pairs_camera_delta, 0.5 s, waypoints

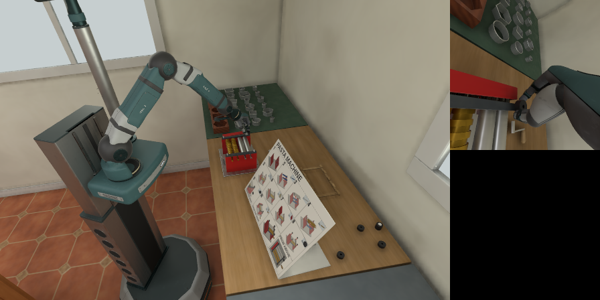R 119 -98 1294, 39 81 44, 46 -58 67, 8, tips 12 29 124, 16 61 125, 7 44 68. Base. Camera 865, -8 -78 -62

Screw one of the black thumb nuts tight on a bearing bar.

position x=+2 y=+1 z=-2 rotation rx=+2.3 ry=+1.2 rz=+5.8 grip=-8 thumb thumb_x=+10 thumb_y=+35 thumb_z=-15 index index_x=+5 index_y=-32 index_z=-16 middle middle_x=+0 middle_y=+1 middle_z=-5 | base forward=+0 left=+0 turn_left=+0.0
